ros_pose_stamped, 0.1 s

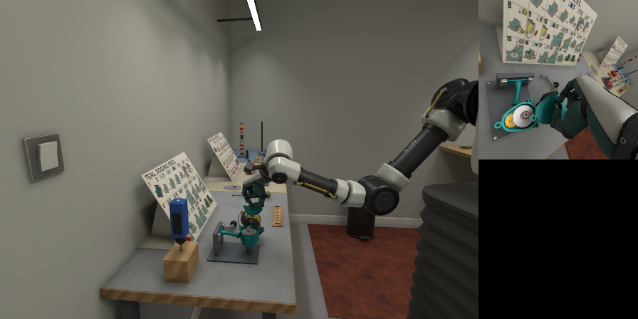R 550 -358 946, 0 -2 -100, 49 -87 2, 5, tips 17 32 106, 18 60 108, 7 45 63, -10 43 56, -22 42 51. Base. Camera 700 507 1300, -12 -97 -21, -99 12 -2
pose: {position: {x: 0.5503, y: -0.3583, z: 0.9463}, orientation: {x: 0.967, y: 0.255, z: -0.003, w: 0.010}}
gripper: {position: 0.0053}
thumb: {thumb_x: 0.0168, thumb_y: 0.0323, thumb_z: 0.1063}
index: {index_x: 0.0180, index_y: 0.0602, index_z: 0.1080}
middle: {middle_x: 0.0066, middle_y: 0.0449, middle_z: 0.0630}
ring: {ring_x: -0.0100, ring_y: 0.0431, ring_z: 0.0556}
little: {little_x: -0.0220, little_y: 0.0421, little_z: 0.0505}
base: {forward: 0.0000, left: 0.0000, turn_left: 0.000}

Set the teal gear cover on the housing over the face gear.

pose: {position: {x: 0.5524, y: -0.3612, z: 0.9440}, orientation: {x: 0.967, y: 0.255, z: -0.004, w: 0.009}}
gripper: {position: 0.0000}
thumb: {thumb_x: 0.0163, thumb_y: 0.0360, thumb_z: 0.1035}
index: {index_x: 0.0192, index_y: 0.0536, index_z: 0.1045}
middle: {middle_x: 0.0066, middle_y: 0.0449, middle_z: 0.0629}
ring: {ring_x: -0.0101, ring_y: 0.0433, ring_z: 0.0555}
little: {little_x: -0.0215, little_y: 0.0417, little_z: 0.0509}
base: {forward: -0.0002, left: 0.0000, turn_left: 0.000}
